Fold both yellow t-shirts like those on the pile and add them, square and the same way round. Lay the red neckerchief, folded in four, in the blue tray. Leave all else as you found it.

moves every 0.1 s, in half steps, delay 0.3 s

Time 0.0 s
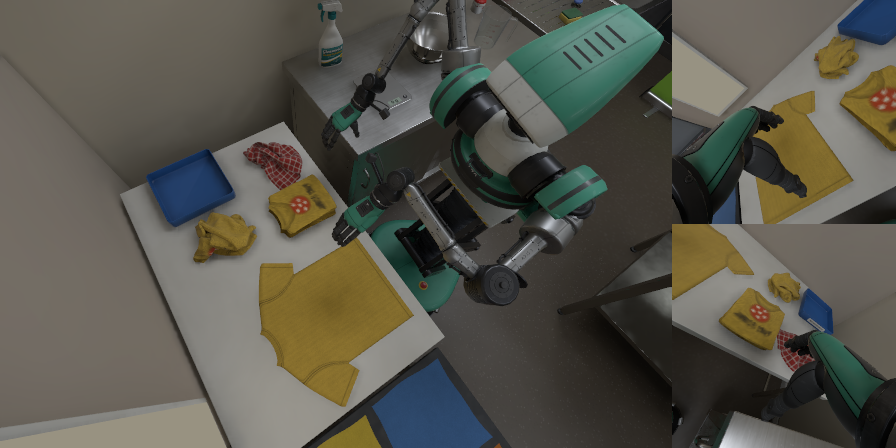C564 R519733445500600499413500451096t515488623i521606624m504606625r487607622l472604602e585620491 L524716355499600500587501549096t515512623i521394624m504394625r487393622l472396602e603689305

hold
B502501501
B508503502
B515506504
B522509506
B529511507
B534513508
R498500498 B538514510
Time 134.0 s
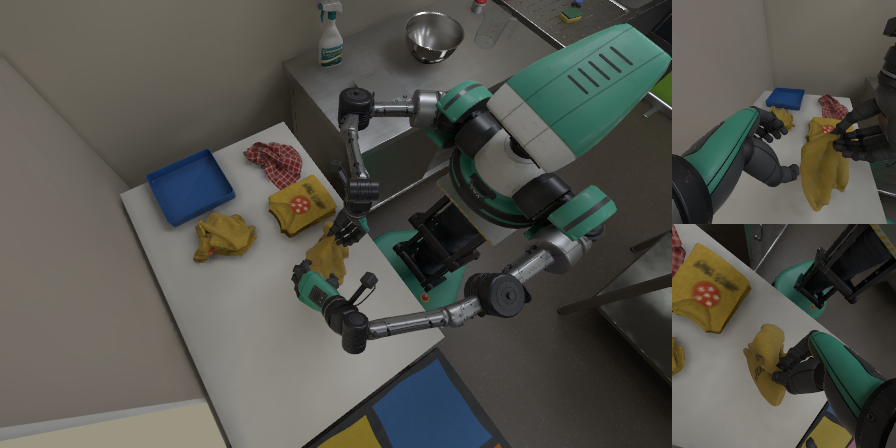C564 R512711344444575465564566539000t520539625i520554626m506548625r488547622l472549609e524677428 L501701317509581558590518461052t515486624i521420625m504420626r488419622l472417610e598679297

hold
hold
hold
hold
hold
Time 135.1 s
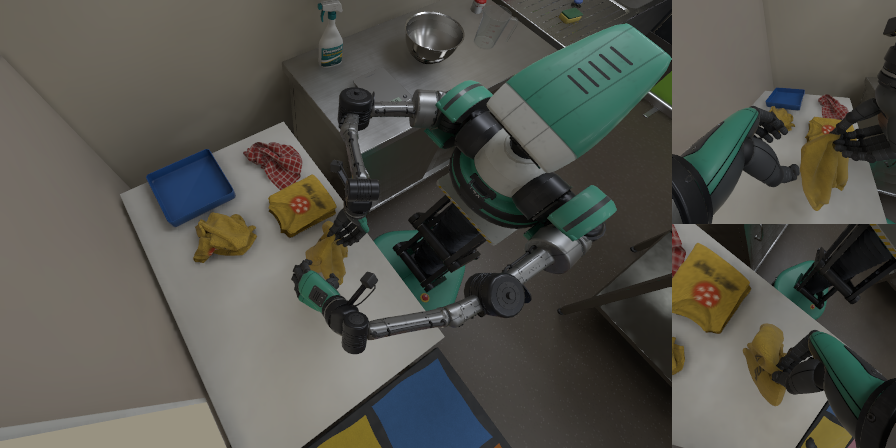C564 R512711344444575465564566539000t520539625i520554626m506548625r488547622l472549609e524677428 L501701317509581558590518461052t515486624i521420625m504420626r488419622l472417610e598679297

L499516524498504498500
L501520526496504498500
L501520524496504498500
L501520522498504500500
L503520522498504500500
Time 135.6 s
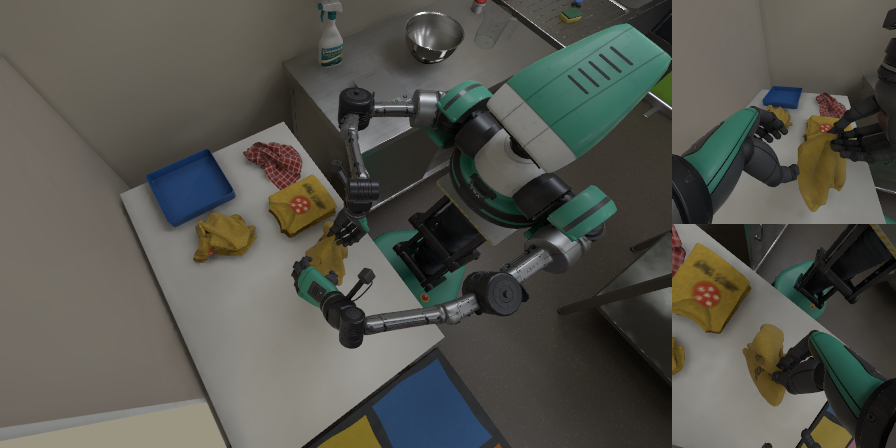C564 R512711344444575465564566539000t520539625i520554626m506548625r488547622l472549609e524677428 L501703320511581557590516459052t515486624i521420625m504420626r488419622l472417610e597680298

L503522520498504498500
L503522520
L505524520498502500500
L507524518
L506522514
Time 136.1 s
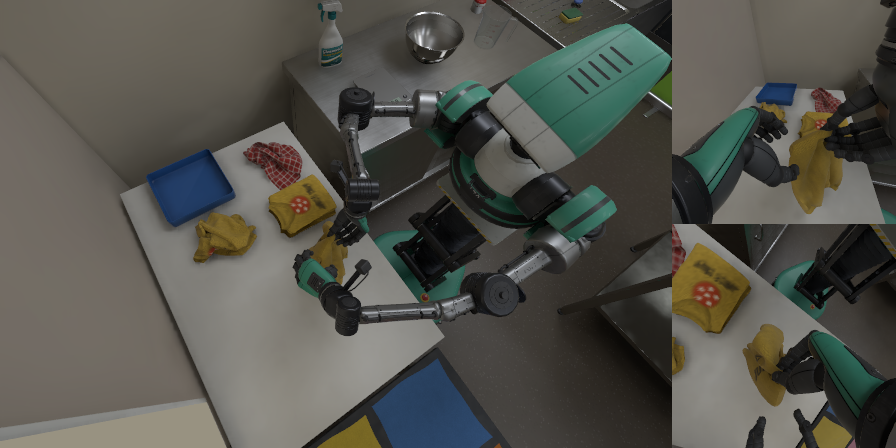C564 R512711344444575465564566539000t520539625i520554626m506548625r488547622l472549609e524677428 L501710326515582555588514455052t515486624i521420625m504420626r488419622l472417610e597684299

L504518512
L504516510
L502510506
L500504502
hold
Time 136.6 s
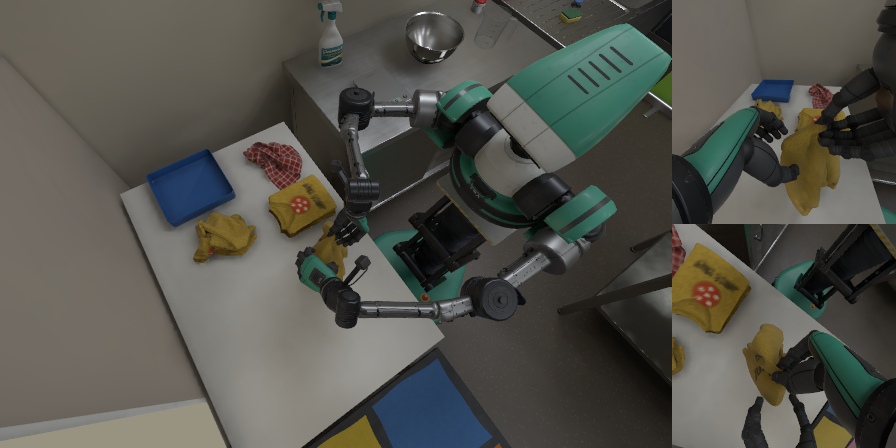C564 R512711344444575465564566539000t520539625i520554626m506548625r488547622l472549609e524677428 L503716331515583554588514454052t515486624i521420625m504420626r488419622l472417610e599688297

hold
hold
hold
hold
L502498502
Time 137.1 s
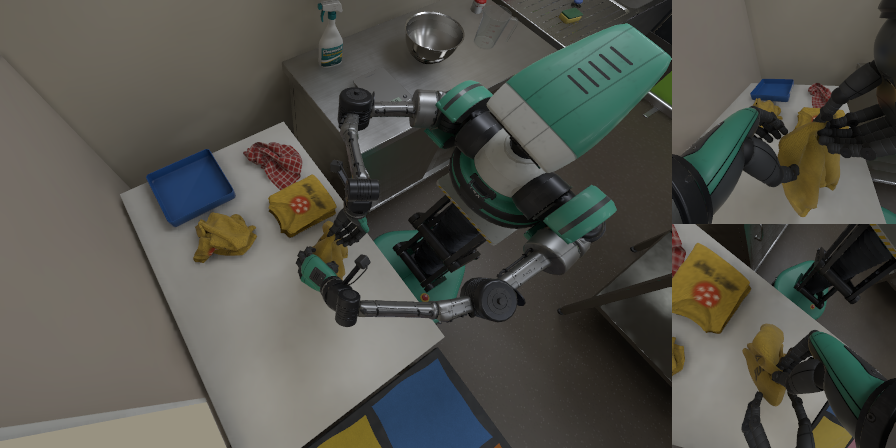C564 R512711344444575465564566539000t520539625i520554626m506548625r488547622l472549609e524677428 L503717331515583554588514454052t515486624i521420625m504420626r488419622l472417610e599688297

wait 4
Lt500494500i500505500m500505500r500505500l500504500
hold
Li500505500m500505500r500505500
Lt500496500i500505500m500505500r500505500l500503500
Li500504500m500505500r500505500l500504500
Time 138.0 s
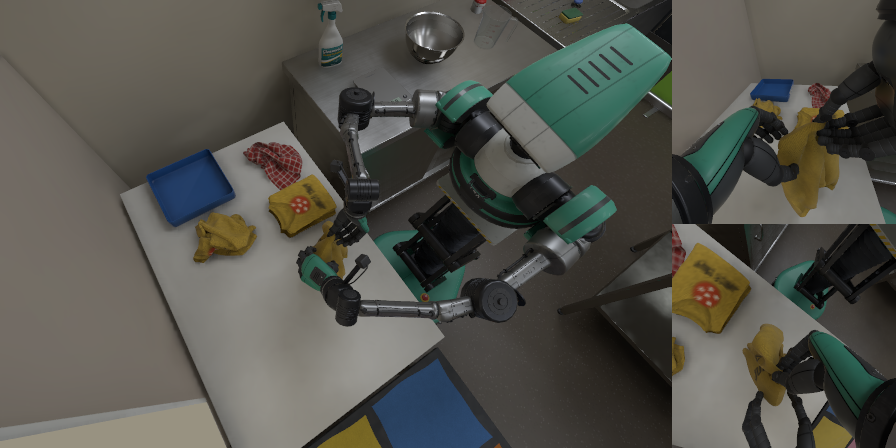C564 R512711344444575465564566539000t520539625i520554626m506548625r488547622l472549609e524677428 L503716331515583554588514454046t515484624i521423625m504423626r488422622l472420610e599689297

Lt500497500i500504500m500505500r500505500
Lt500497500i500504500m500505500r500505500l500504500
Lt500496500i500504500m500505500r500505500l500504500
Lt500496500i500504500m500506500r500505500l500504500
Lt500496500i500504500m500506500r500505500l500504500
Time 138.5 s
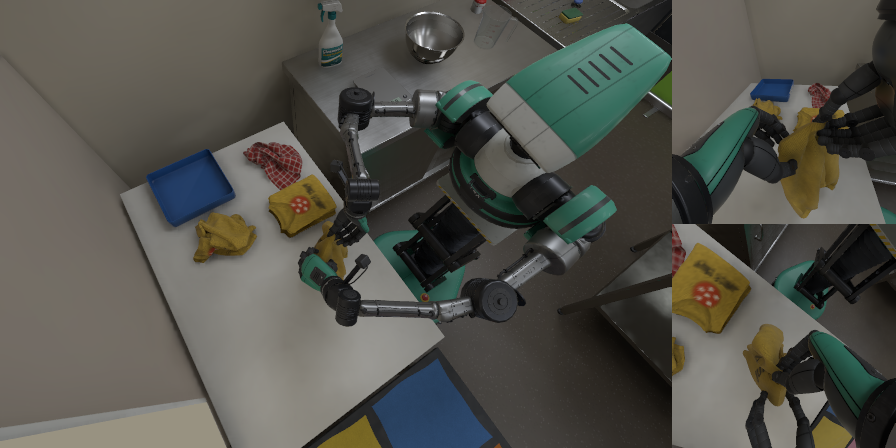C564 R512711344444575465564566539000t520539625i520554626m506548625r488547622l472549609e524677428 L503716331515583554588514454032t515478624i521430625m504431626r488431622l472426610e599689297

Lt500496500i500504500m500506500r500505500l500505500
Lt500496500i500505500m500506500r500505500l500505500
Lt500496500i500505500m500506500r500505500l500506500
Lt500496500i500505500m500506499r500505500l500506500
Lt500496500i500505500m500506499r500505500l500506500
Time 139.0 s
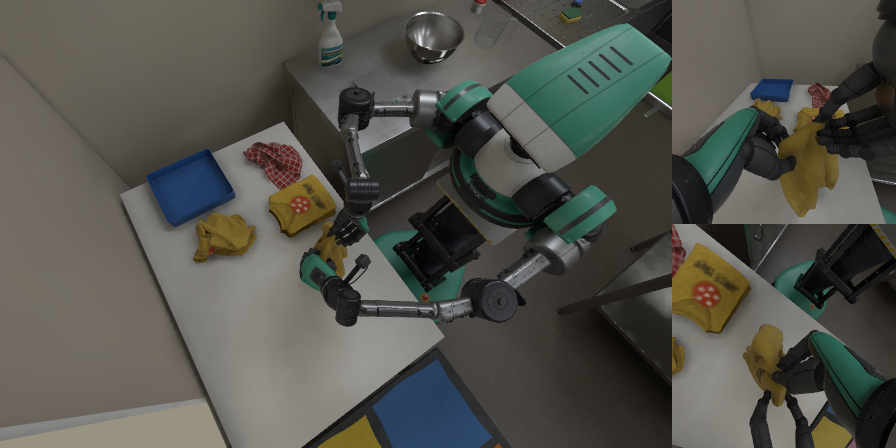C564 R512711344444575465564566539000t520539625i520554626m506548625r488547622l472549609e524677428 L503716331515583554588514454018t515472624i521437625m504441626r488439622l472433610e599689297

Lt500495500i500505500m500505500r500506500l500506500
Lt500495500i500505500m500505500r500506500l500506500
Lt500494500i500506500m500505500r500506500l501506500
Lt500493499i500506499m500505499r500506500l501506500
Lt500495499i500507499m500505499l500506499
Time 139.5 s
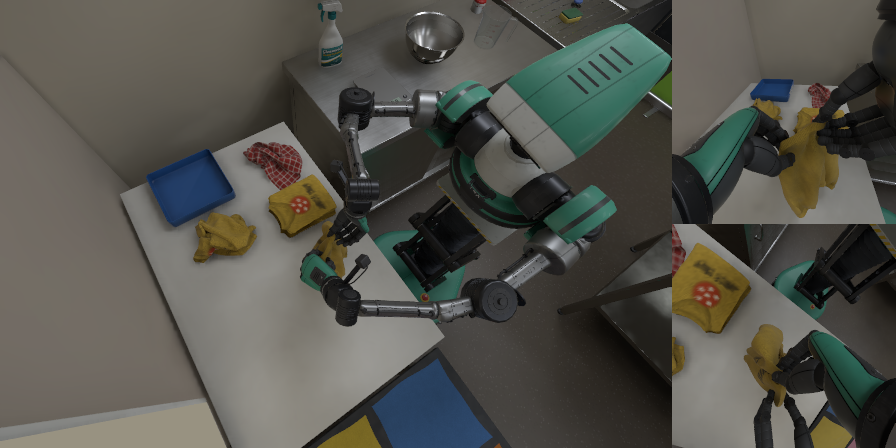C564 R512711344444575465564566539000t520539625i520554626m506548625r488547622l472549609e524677428 L503716331515583554588514454007t515468625i521444626m504448626r488448622l472443610e599689297

Lt501489497m500504498
Lt502477492i499511496m501507496
Lt504465485i498517492m501510494
Lt505462483i498519491m501512494
Li497517492
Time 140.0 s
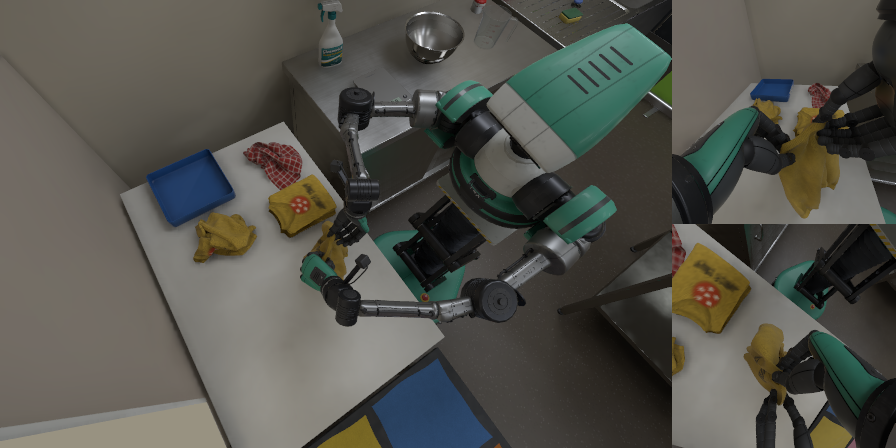C564 R512711344444575465564566539000t520539625i520554626m506548625r488547622l472549609e524677428 L503716331515583554588514454003t515467625i521448626m504450627r488453622l472450609e599689297

hold
Lt505462482i497518491
hold
Lm504513493
hold
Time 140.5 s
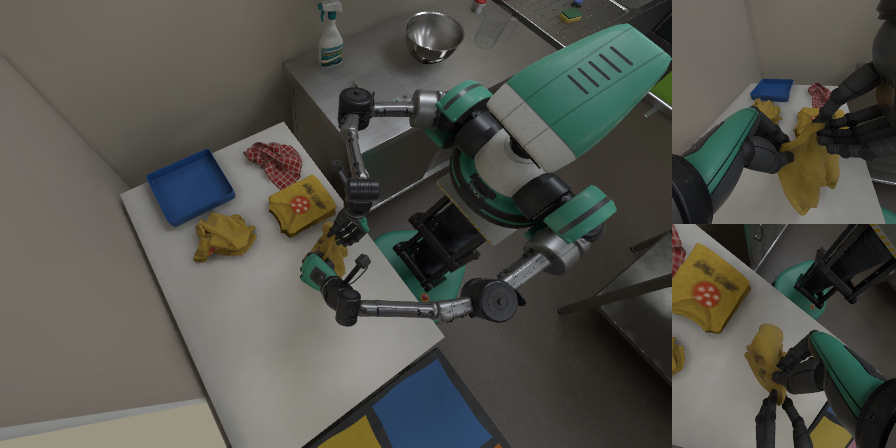C564 R512711344444575465564566539000t520539625i520554626m506548625r488547622l472549609e524677428 L503716331515583554588514454002t513466625i520449626m501449627r488453622l472451609e599689297

hold
hold
hold
hold
hold
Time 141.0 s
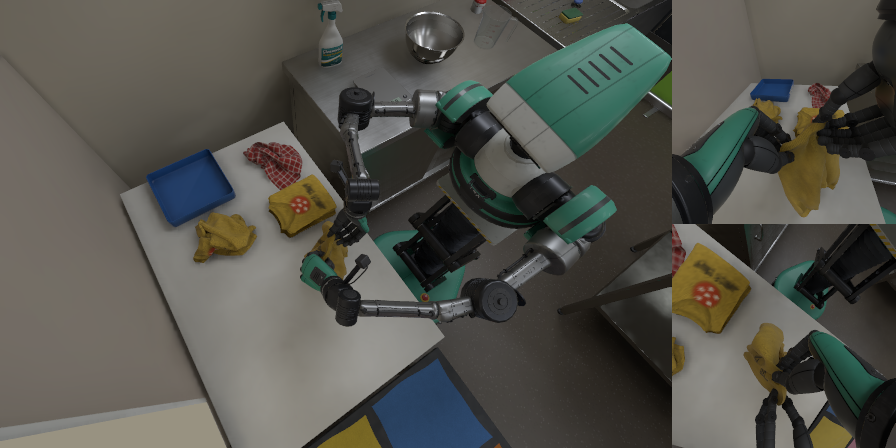C564 R512711344444575465564566539000t520539625i520554626m506548625r488547622l472549609e524677428 L503716331515583554588514454002t514466625i523449626m501449627r488453622l472451609e599689297

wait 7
R494496496 L498498492500494500500
R486494490 L495496482502486502500
R477494485 L491492472502478502500e523496471
R469494479 L489490468500472502500
R465494477 L487490466500470504500
R465498477 L487494466500470504500
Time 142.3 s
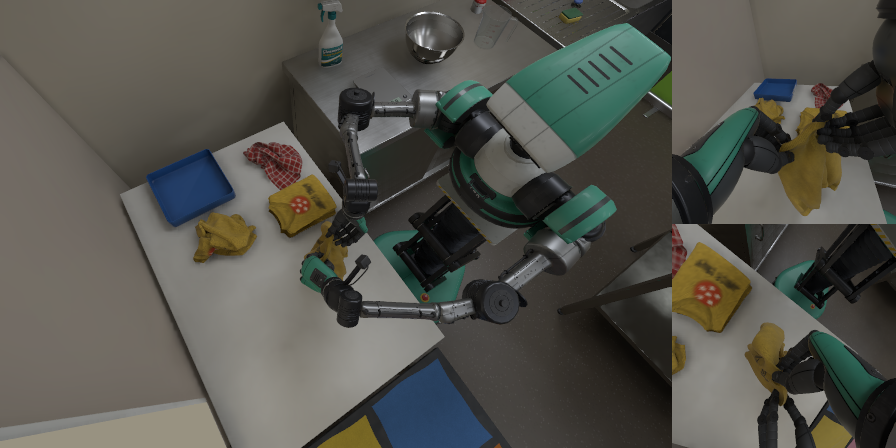C564 R510711343444575465564566539000t520539625i520554626m506548625r488547622l472549609e524677427 L502716329512583555590514459002t514466625i523449626m501449627r488453622l472451609e600689295

R463498477 L485494468500470502500
R461498477 L485494470500470502500
R459500475 L485494472500470504500
R459502475 L485494474500470504500
R459504473 L483494475500470504500
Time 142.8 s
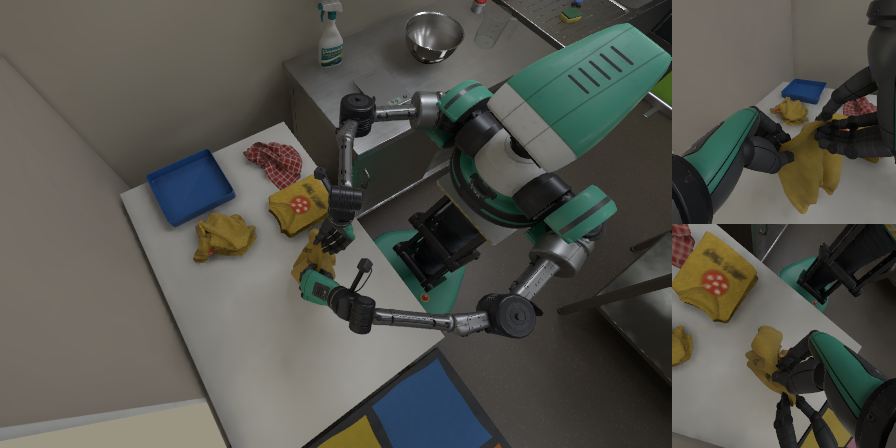C564 R500710336444576466564566539000t520539625i520554626m506548625r488547622l472549609e525676419 L497714320494583556598517486002t514465625i523449626m501449627r488453622l472451609e608688286

R457504473498502502500 L483498475500470502500e512478488
R459506473 L483498481500472502500t506463483
R465506477 L485496482498476502500
R473506483 L490498488498482502500
R482502489 L494498492500486502500i496519491
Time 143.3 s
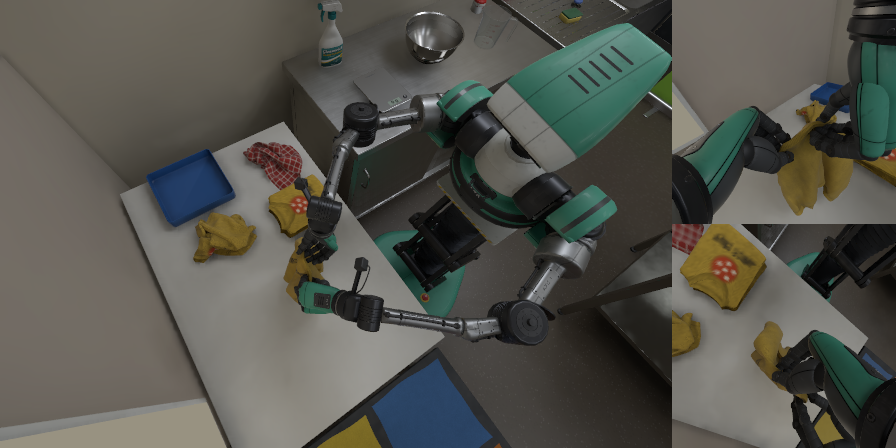C564 R489712329444575466565566539000t520539625i520554626m506548625r488547622l472549609e528675409 L492713313477582552597519513001t513465625i523449626m501449627r488453622l472451609e612684283

R490500494 L498498496
hold
R500500502
hold
hold
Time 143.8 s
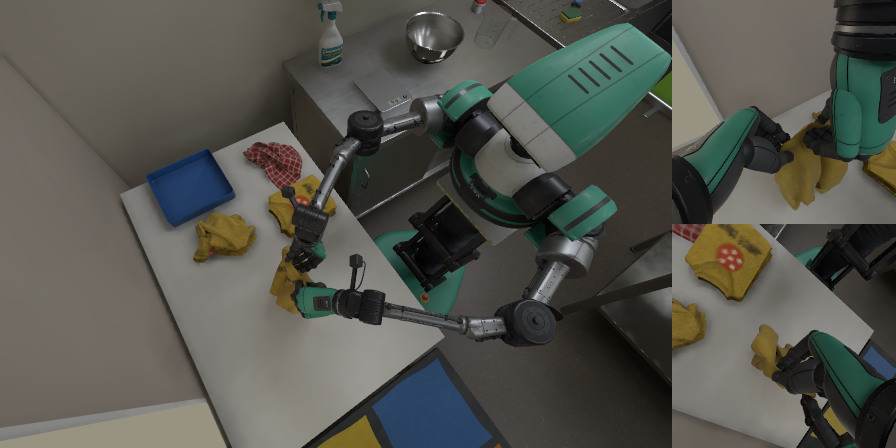C564 R484713326444575466564566539000t520539625i520554626m506548625r488547622l472549609e529674404 L490713310469582549595521525001t513465625i522448626m501449627r488453622l472451609e612681282

hold
hold
hold
hold
hold
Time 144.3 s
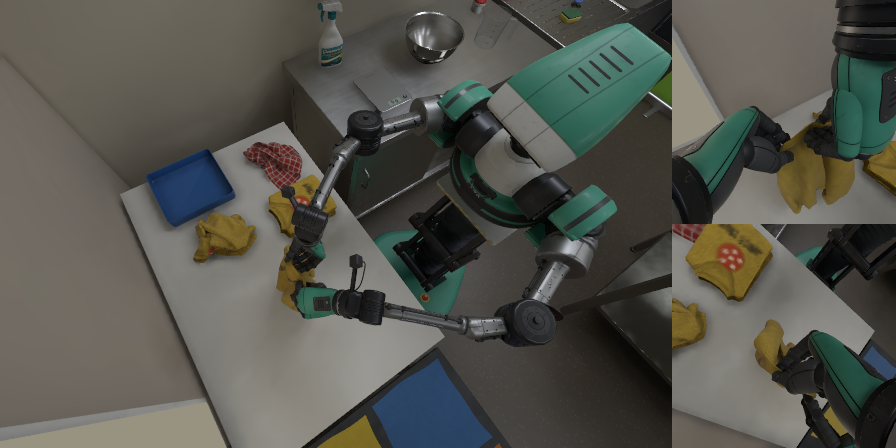C564 R484713326444575466564566539000t520539625i520554626m506548625r488547622l472549609e529675404 L490713310469582549595521525001t513465625i522448626m501449627r488453622l472451609e612681282

hold
hold
hold
hold
hold
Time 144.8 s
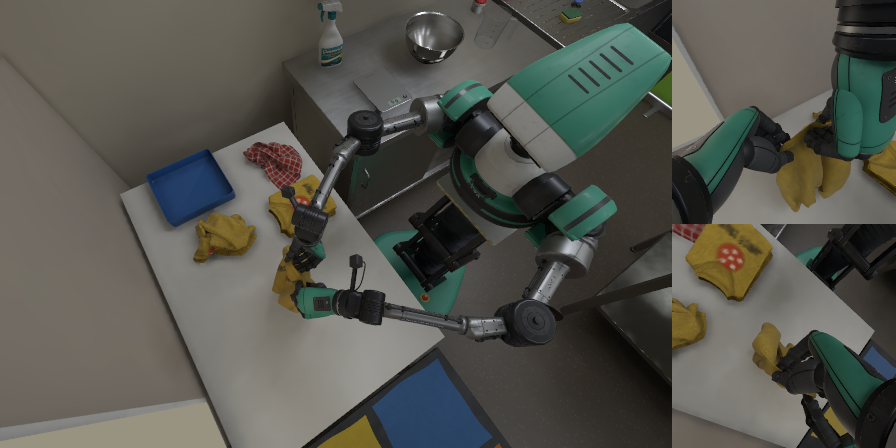C564 R484713326444575466564566539000t520539625i520554626m506548625r488547622l472549609e529675404 L490713310469582549595521525001t513465625i522448626m501449627r488453622l472451609e612681282

hold
hold
hold
hold
hold
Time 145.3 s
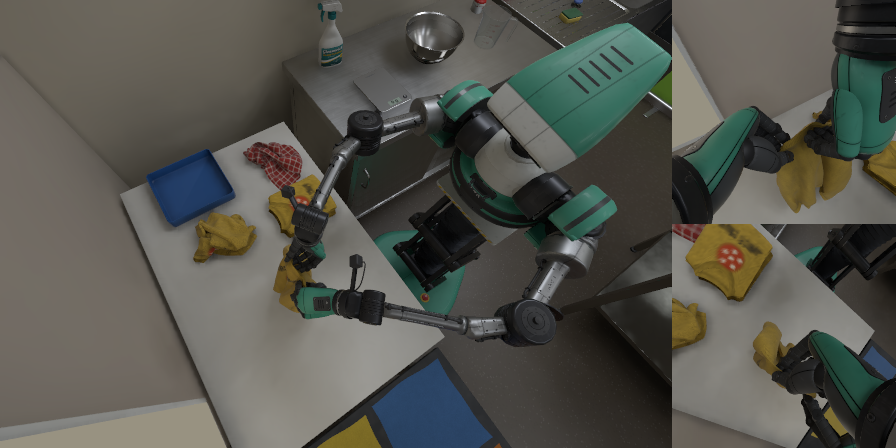C564 R484713326444575466564566539000t520539625i520554626m506548625r488547622l472549609e529675404 L490713310469582549595521525001t513465625i522448626m501449627r488453622l472451609e612681282

hold
hold
hold
hold
hold
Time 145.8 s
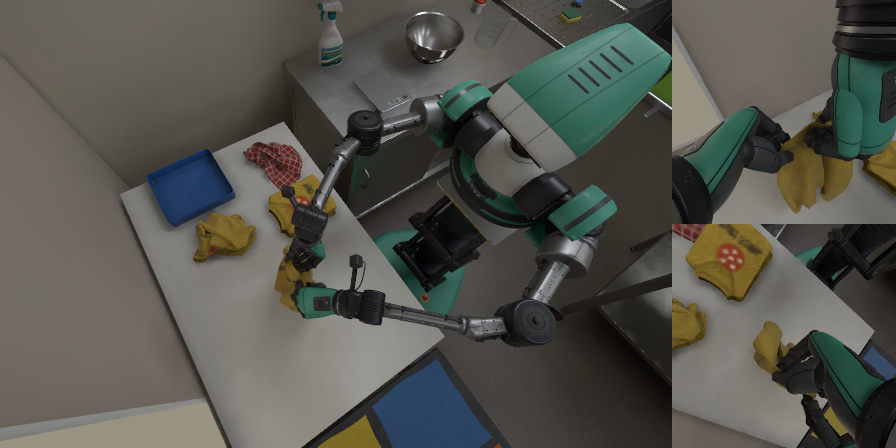C564 R484713326444575466564566539000t520539625i520554626m506548625r488547622l472549609e529675404 L490713310469582549595521525001t513465625i522448626m501449627r488453622l472451609e612681282

hold
hold
hold
hold
hold
